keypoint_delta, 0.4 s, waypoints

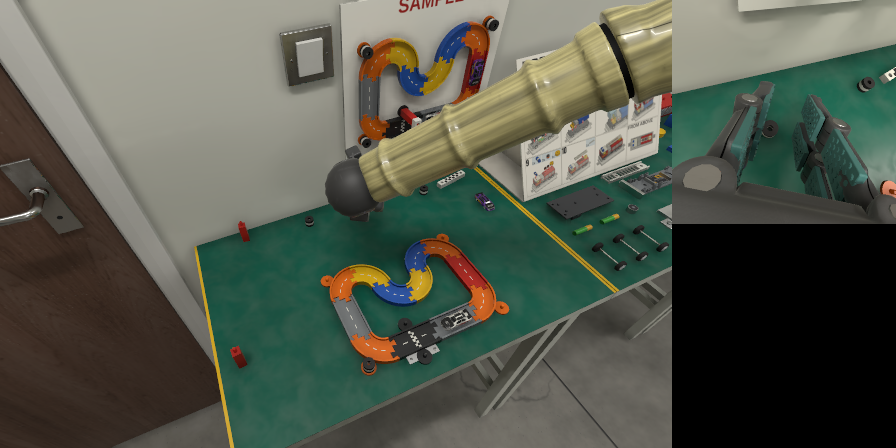R 41 521 571, 14 72 68, 98 0 -19, 30. Base. Camera 583, -4 72 69, 100 5 0

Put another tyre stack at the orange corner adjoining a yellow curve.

R484481531544538450526538410 B500500500
